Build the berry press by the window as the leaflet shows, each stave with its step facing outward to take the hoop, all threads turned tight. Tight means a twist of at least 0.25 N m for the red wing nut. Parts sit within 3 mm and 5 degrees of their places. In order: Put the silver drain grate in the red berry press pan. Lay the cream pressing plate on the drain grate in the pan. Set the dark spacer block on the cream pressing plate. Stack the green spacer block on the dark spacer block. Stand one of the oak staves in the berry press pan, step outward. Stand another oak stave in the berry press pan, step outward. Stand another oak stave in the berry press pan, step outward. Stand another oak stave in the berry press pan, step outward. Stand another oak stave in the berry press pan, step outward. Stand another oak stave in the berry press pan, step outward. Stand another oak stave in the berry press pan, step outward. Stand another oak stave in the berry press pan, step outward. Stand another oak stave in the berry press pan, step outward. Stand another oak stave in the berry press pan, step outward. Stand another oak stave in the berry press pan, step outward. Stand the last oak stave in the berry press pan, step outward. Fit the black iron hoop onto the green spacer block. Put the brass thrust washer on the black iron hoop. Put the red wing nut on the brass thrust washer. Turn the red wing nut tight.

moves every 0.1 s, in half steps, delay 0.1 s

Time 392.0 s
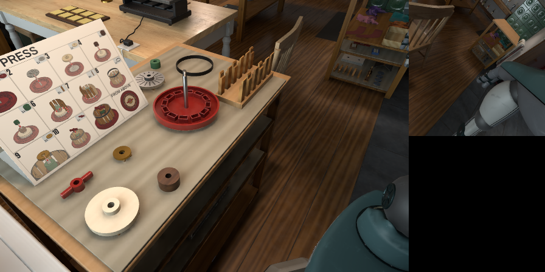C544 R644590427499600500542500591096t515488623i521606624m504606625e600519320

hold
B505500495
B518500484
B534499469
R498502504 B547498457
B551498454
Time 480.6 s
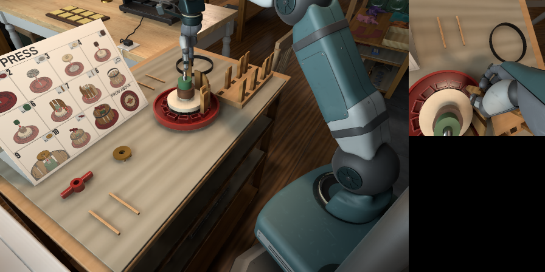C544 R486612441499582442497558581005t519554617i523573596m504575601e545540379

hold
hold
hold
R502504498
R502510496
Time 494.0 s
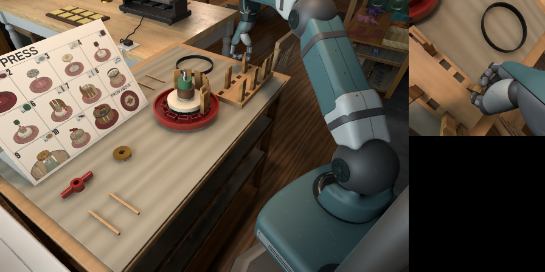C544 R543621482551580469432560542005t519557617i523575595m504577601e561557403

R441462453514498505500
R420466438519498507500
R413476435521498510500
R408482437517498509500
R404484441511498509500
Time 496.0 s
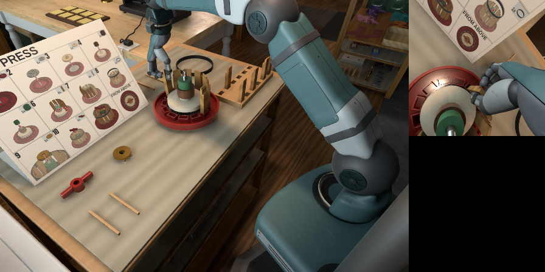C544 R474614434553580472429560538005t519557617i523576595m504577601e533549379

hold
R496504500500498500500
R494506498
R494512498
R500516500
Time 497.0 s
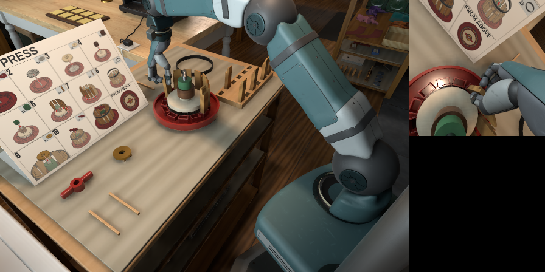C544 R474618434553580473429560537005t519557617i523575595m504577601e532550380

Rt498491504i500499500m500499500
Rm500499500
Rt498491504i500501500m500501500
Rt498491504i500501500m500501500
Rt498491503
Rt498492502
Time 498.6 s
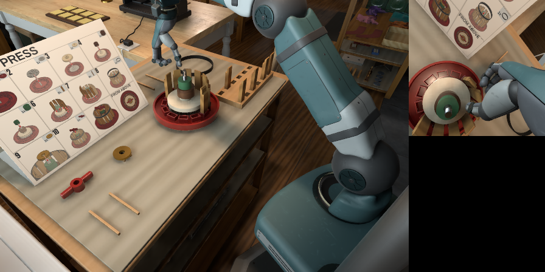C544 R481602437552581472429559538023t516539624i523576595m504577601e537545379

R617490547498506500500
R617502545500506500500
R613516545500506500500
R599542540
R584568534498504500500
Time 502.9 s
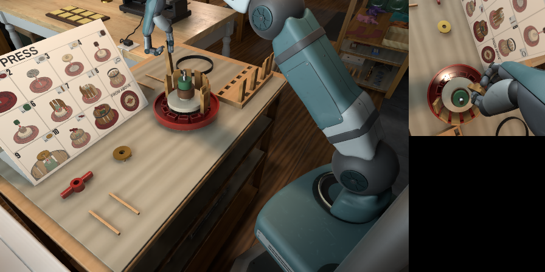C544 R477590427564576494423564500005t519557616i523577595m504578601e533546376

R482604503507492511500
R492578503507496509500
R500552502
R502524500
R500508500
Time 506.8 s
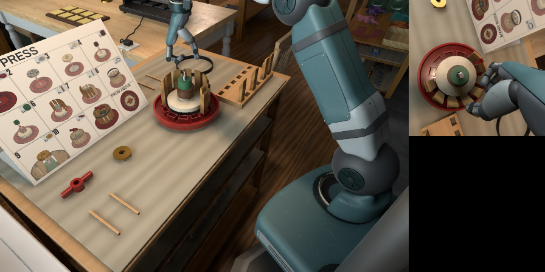C544 R498599441560580493421560510024t515539624i523577595m504578601e546538376

R610500556500522500500
R610500554500522500500
R612500555500522500500
R612500557500522500500
R610498556500522500500
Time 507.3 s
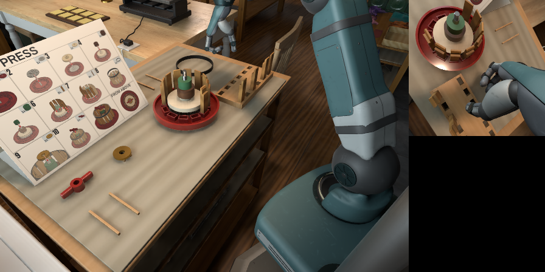C544 R527599455557580481424560526024t515539624i523577595m504578601e558535381

R610500554500522500500
R610504554500522500500
R608512554500522500500
R593540547500518500500
R570568535500514500500
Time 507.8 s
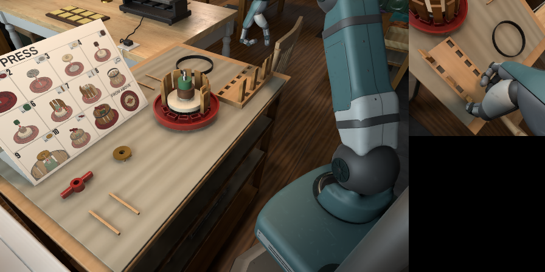C544 R553601467552580470430560539024t515539624i523577595m504578601e567538387

R537586519
R514588505
R502568498
R502546496
R502522498
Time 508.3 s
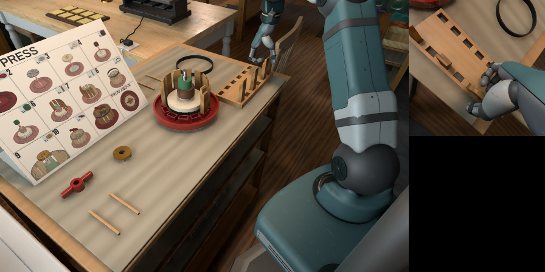C544 R561622470551580468432560542024t515539624i523577595m504578601e570543393

hold
hold
R500500498t501507498
Rt502509497
Rt502509497
Rt502509496
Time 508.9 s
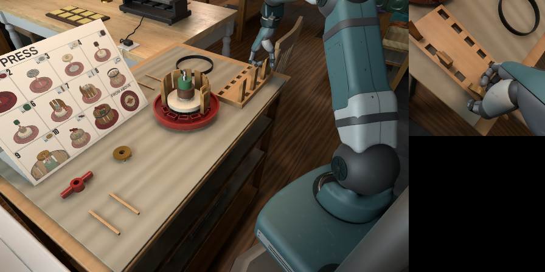C544 R561623470551580468432560542016t517546621i523577595m504578601e570542393

Rt502509496
Rt502509496
Rt502509495
Rt502508495
Rt502508495
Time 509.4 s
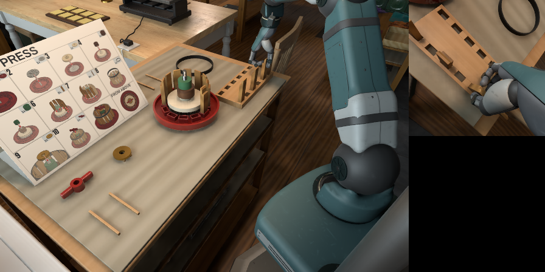C544 R561623470551580468432560542005t519558616i523577595m504578600e570542393

Rt501508494
hold
Ri500499500
R500496500
R500482500
R498462498
R495436484500498500500
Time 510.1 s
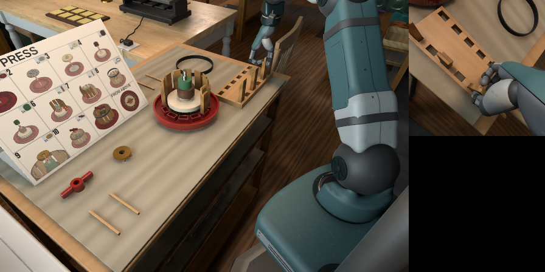C544 R561619470551580468432560542005t519558615i523578595m504579600e570542392

R494412467500494500500
R493400453500490500500
R490398447500488500500
R484402443500488500500
R474406440498484500500
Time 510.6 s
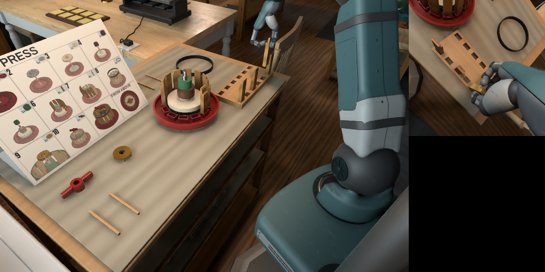C544 R559597460553580473429560537005t519558615i523577595m504579600e571533381

R455420434498478500500
R435440433498472500500
R417464434498468500500
R404482437498464500500
R400496438498462500500
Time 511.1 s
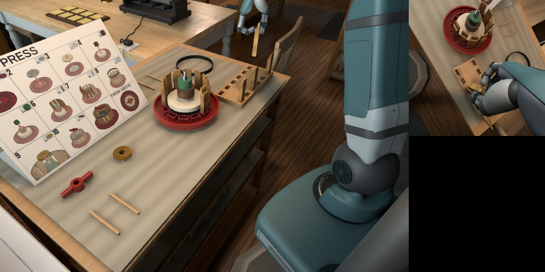C544 R543580443558580486422560519005t519558615i523577595m504579600e568526367

R398500438500462500500
R398502440500462500500
R398502440500462500500
R398502440500462500500
R398504440500462500500
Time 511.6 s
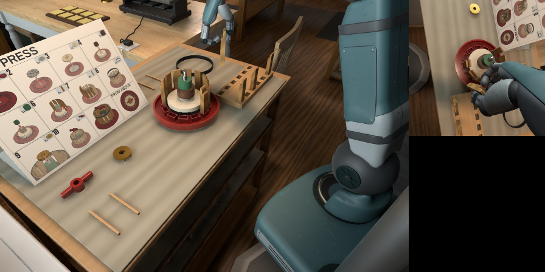C544 R517580428560580507421560491005t519558615i523577595m504579600e562524360

R398512446500462500500
R397524454500464500500
R402546471500468500500
R409566487500472500500
R419582506500478500500
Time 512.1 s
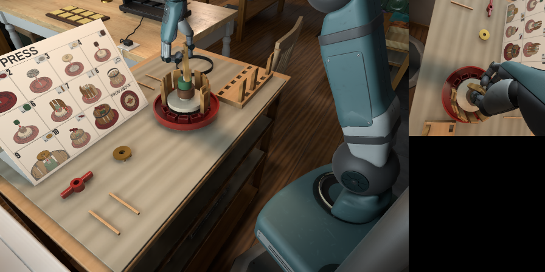C544 R490586417555580525428560466005t519558615i523577595m504579600e551528359

R433590517500484500500
R444592522500486500500
R456586519500490502500
R473568512502494502500
R490546505
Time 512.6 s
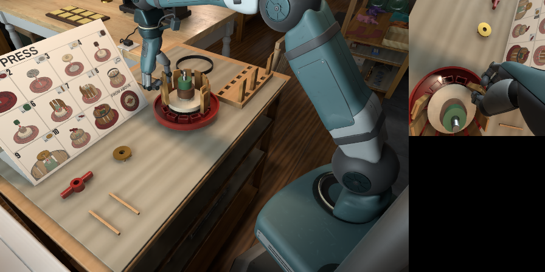C544 R474610421551580532433560457005t519558615i523577595m504579600e536539367

R500522500
R502508500
hold
hold
R500504502500496500500
R498508504500494500500
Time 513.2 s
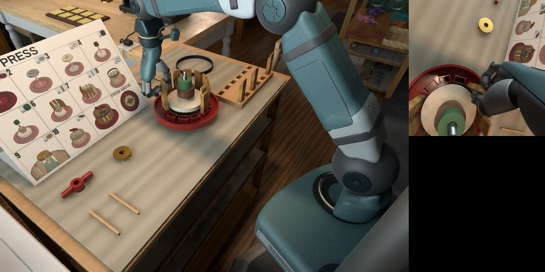C544 R474613422550580533433560456005t519558615i523577595m504579600e535539368

R498514502
R500516500
R500518500
R500518500
hold
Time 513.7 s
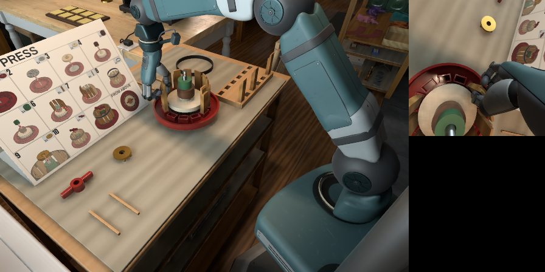C544 R474617422550580534434560455005t519558615i523577595m504579600e534540368

hold
R500500500
hold
Rt498491505i500499500
Rt499491505
Rt499491505i500501500
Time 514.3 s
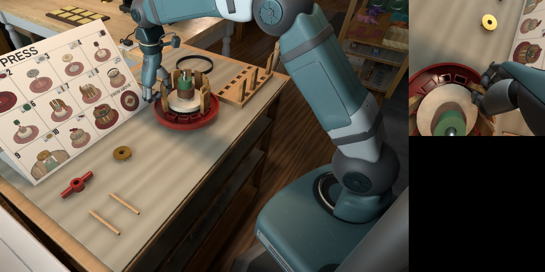C544 R474618422550580534434560455008t519555617i523577595m504578600e534540368

Rt498491504i500501500m500501500
Rt498491503
Rt498493503
hold
Rt499498501
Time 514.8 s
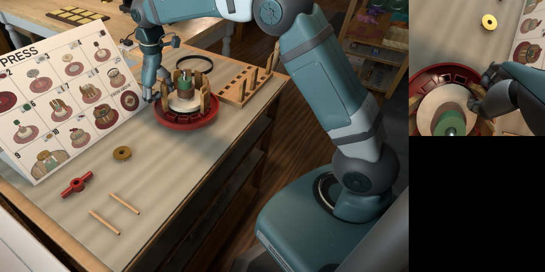C544 R474618422550580534434560455022t516542623i523578595m504579600e534540368

hold
hold
R498484500
R496466498
R504440498500504500500
R518420503500510500500
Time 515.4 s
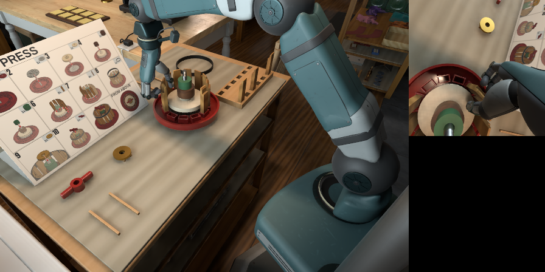C544 R474611422550580534434560455023t516541623i523578595m504579600e535539368

R539408511500522500500
R559410514500532500500
R585432520498546498500
R602458526498556498500
R614480529500562500500
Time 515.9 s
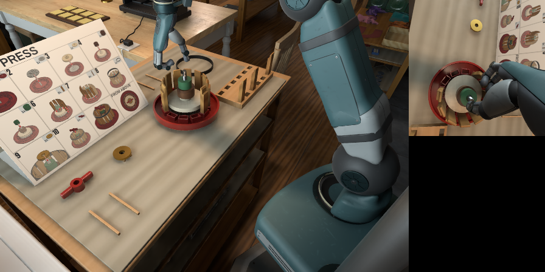C544 R492592425558580515423560480023t516541623i523578595m504579600e547532366

R616494527500562500500
R618502527500562500500
R614510529500562500500
R608530526500558500500
R601552524500552500500
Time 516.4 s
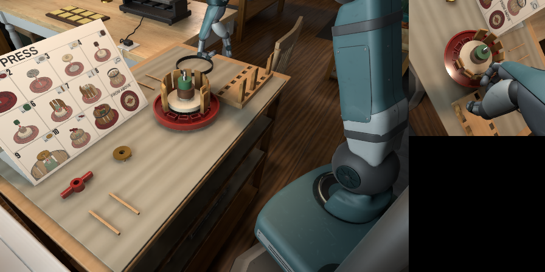C544 R522594431557580482424560524023t516541623i523578595m504579600e562525362

R577580520500540500500
R553598514500528500500
R532600506500516500500
R520588503500510500500
R512564501
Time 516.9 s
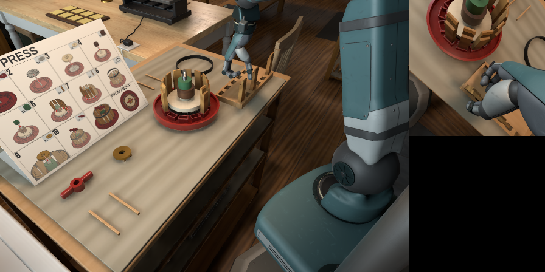C544 R535615434551580468432560541023t516541623i523578595m504579600e565526365

R506542498
R502520498
hold
R500500500
hold
Rt501508498
R500500500t502509496
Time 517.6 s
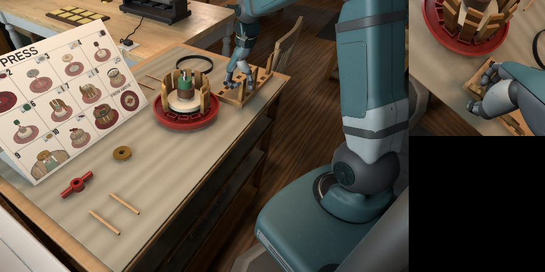C544 R536623434551580468432560542023t516541623i523578595m504579600e565527368

Rt502509496
Rt502509496
Rt502509495
Rt502509495
Rt502508495
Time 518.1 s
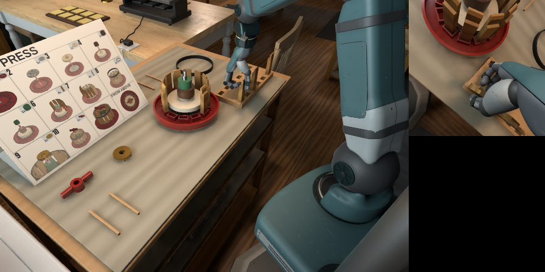C544 R536623434551580468432560542008t519556617i523578595m504579600e565527368

Rt502508495
Rt502508494
Rm500499500
Rt501507495i500499500
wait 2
R500482500
R500460496
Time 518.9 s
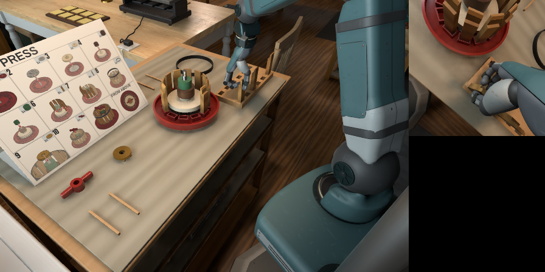C544 R536623434551580468432560542005t520559615i523578595m504580600e565527368

R503432482500494500500
R505412466500486500500
R504400452500478500500
R494400443500468500500
R466412441500448500500
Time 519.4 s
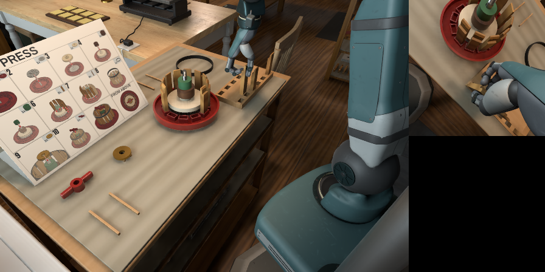C544 R537605427554580473429560536005t520559615i523578595m504580600e569522357

R436430439498428500500
R408458445498414498500
R395484452498408498500
R389498460500404500500
R388506466500406500500
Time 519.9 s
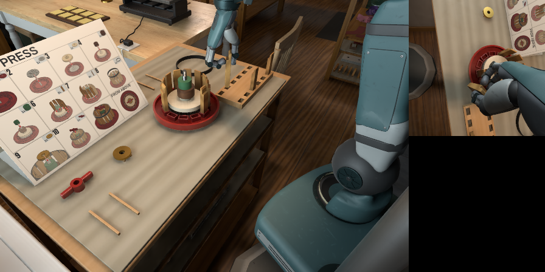C544 R517589414558580516423560479005t520559615i523578595m504580600e566521349

R388518474500410500500
R391534488500420500500
R403554507500436500500
R414570524500452500500
R430578531500466500500
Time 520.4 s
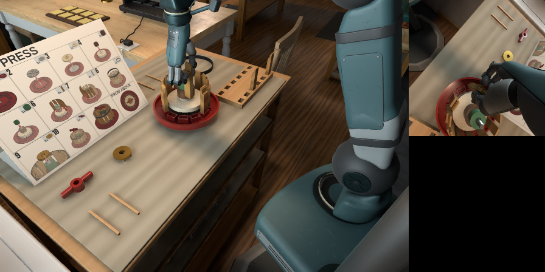C544 R491596411536580548452560436005t520559615i523578595m504580600e554525354

R446576530500478500500
R468564520502488502500
R487548509
R498524502
R500506500500500500500
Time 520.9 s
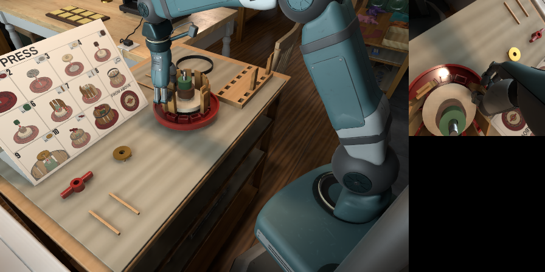C544 R479614417526580554465560428005t520559615i523578595m504580600e542532361

R500500500
hold
hold
R498504500
R496508498
R498512498
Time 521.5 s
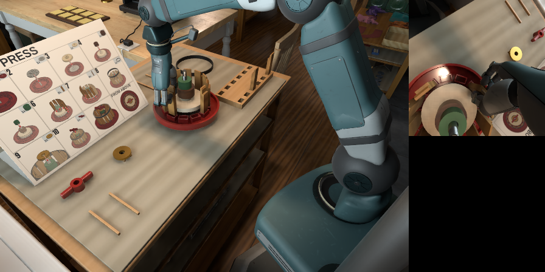C544 R479614417526580554465560428005t520559615i523578595m504580600e542532361

R500516500
R500518500
R500518500
hold
R502504500
